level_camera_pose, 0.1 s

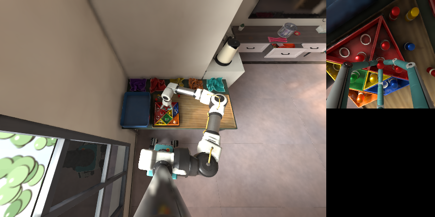R 32 1048 408, 0 100 0, 86 0 50, 20, tips 0 -17 198, 14 8 199, -14 8 199. Base. Camera 1830, 0 93 36, 100 0 0
R508762352500600500586500550020t500500500i500500500m500500500 B500500500

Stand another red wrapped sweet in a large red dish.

R508763352500600500586500550005t500504499i493497498m507496498
